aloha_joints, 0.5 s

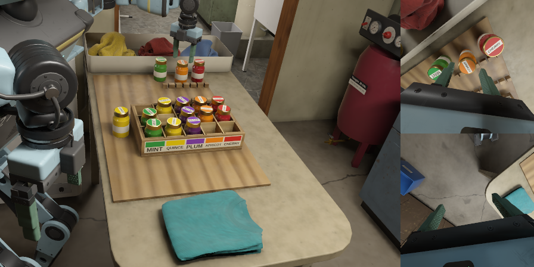R joints 17 122 32 124 124 -84 45, 379 -324 1040, 0 0 -100, 0 100 0, 110. L joints 119 100 -87 92 91 -92 -114, 344 657 887, 0 -1 -100, 96 -27 0, 58. Torso joints 354. Base. Camera 625 -697 1470, -10 83 -55, 97 21 13
[2.079, 1.745, -1.516, 1.602, 1.582, -1.598, -1.983, 0.53, 0.291, 2.137, 0.552, 2.167, 2.162, -1.461, 0.790, 1.00, 0.354, 0.000, 0.000, 0.000]

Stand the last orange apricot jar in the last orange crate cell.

[2.042, 1.744, -1.554, 1.610, 1.575, -1.527, -1.973, 0.53, 0.291, 2.137, 0.552, 2.166, 2.162, -1.461, 0.790, 1.00, 0.354, 0.000, 0.000, 0.000]
